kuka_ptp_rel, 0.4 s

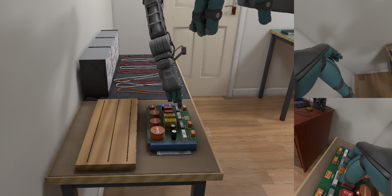R joints 63 67 -118 122 -109 18 171, 259 -161 90, -23 10 -97, 41 91 -1, 8, tips 15 30 124, 15 61 125, 6 46 63, -10 43 56. L joints 49 60 -30 135 59 -100 53, 449 243 460, 0 0 -100, -100 0 0, 96, tips 15 12 123, 21 -106 124, 4 -106 125, -13 -107 122. Torso joints 482. Base. Camera 702 497 514, -38 -81 -45, -90 43 -1

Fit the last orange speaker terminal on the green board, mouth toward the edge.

R: PTP_REL {A1 -25.90, A2 -0.24, A3 24.05, A4 -0.58, A5 -6.62, A6 5.98, A7 -1.14}
R: GRIP(0.0)
L: PTP_REL {A1 0.03, A2 -0.06, A3 -0.05, A4 -0.05, A5 -0.06, A6 0.01, A7 -0.02}
